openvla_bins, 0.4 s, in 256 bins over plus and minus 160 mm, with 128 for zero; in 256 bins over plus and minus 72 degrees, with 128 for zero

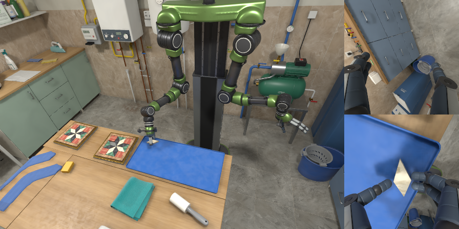R -139 194 1354, 9 76 64, -4 -64 76, 36, tips 0 -27 129, 12 26 131, -12 26 131. L 766 101 1202, 65 75 14, -33 11 94, 126, tips 0 75 145, 12 -74 147, -12 -74 147. Base. Camera 1874, -9 -76 -65

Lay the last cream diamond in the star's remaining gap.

128 128 128 128 128 128 43 128 133 128 128 123 128 128 123 128 128 128 128 128 128 128 255 128 128 128 128 128 128 128 128 128 128 128 128
